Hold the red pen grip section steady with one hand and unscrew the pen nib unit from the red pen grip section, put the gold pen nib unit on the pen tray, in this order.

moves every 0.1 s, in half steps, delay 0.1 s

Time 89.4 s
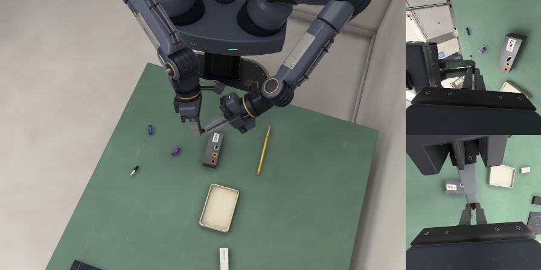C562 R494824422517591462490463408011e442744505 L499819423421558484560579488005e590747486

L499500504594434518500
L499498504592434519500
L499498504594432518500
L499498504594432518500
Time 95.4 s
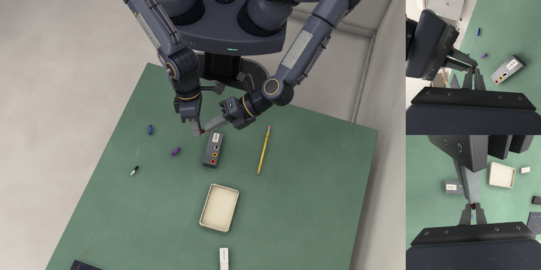C562 R494824422517591462490463408011e442744505 L499819423420558484556581517005e588745487

hold
L500498502525482504500
L500498502550464511500
L500498502571448514500
L499500504581440516500
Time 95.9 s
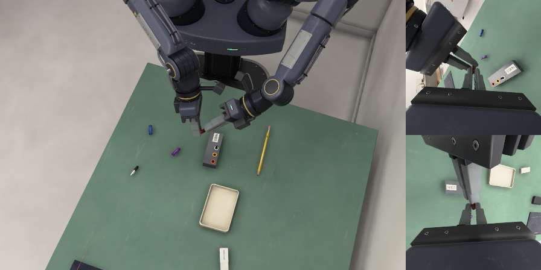C562 R494824422517591462490463408011e442744505 L500819423420558485547576544004e585744487

L499500504585438516500
L501500504586438518500
L500498502589436517500
L501498504589436517500
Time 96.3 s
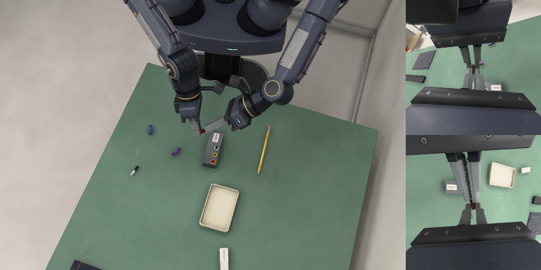C562 R494824422517591462490463408011e442744505 L500819423420558485508536593005e579741488

L499498504587438515500
L499500504587436517500
L499500504587436517500
L499500504587438517500
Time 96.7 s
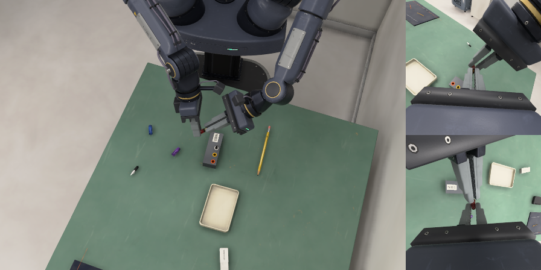C562 R494824422517591462490463408011e442744505 L500819423420558485464474590004e574739490

L499500504587438517500
L499500504587438517500
L499498506587438515500
L499498506585440516500
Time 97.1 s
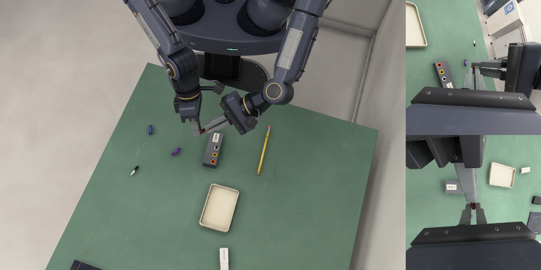C562 R494824422517591462490463408011e442744505 L500819423420558485441427535004e570738490

L501496506567454512500
L501496506546468509500
L501496506523484503500
hold
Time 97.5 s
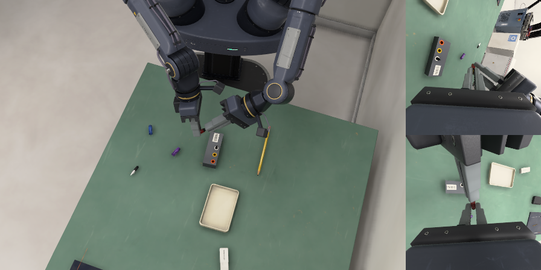C562 R494824422517591462490463408011e442744505 L500819423420558485444419484004e568737491

L499498504500502500500
hold
hold
L503496506
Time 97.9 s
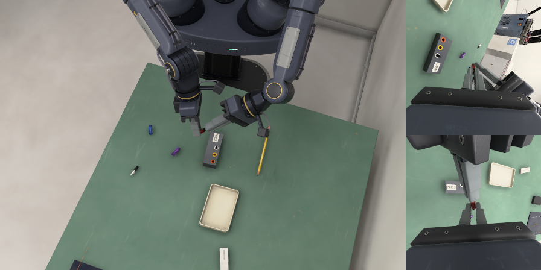C562 R494824422517591462490463408011e442744505 L500819423420558485444419482004e567737491

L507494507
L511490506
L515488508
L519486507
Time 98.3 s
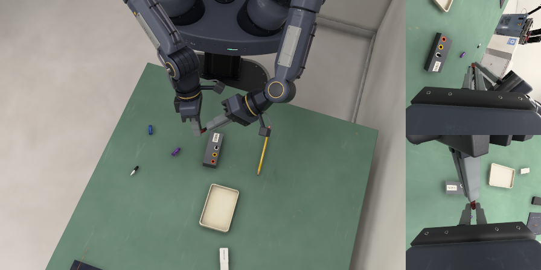C562 R494824422517591462490463408011e442744505 L502817424420558485444419483004e569736492

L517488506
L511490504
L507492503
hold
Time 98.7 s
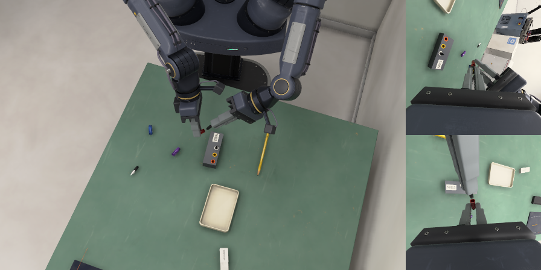C562 R494824422517591462490463408011e442744505 L505815425420558485444419483004e570735494

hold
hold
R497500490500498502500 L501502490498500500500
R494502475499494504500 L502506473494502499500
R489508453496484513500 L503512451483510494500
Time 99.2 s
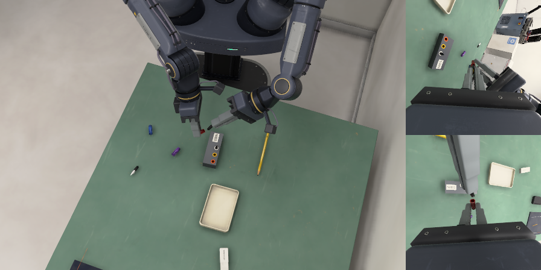C562 R493824420517591462491463408011e442746503 L505816423420558485444419484004e570736492

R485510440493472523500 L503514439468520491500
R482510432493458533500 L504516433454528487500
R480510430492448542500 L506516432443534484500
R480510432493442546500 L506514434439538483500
